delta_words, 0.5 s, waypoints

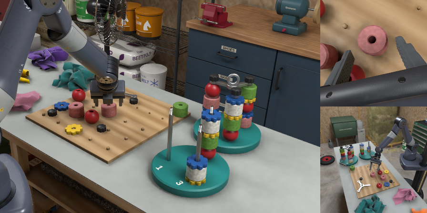R -155 645 1282, -5 80 60, 100 0 9, 71. Base. Camera 719, 2 45 89, 100 -4 0

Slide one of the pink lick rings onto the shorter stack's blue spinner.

R left 3 down 32 away 24 tipaway 0 B500500500
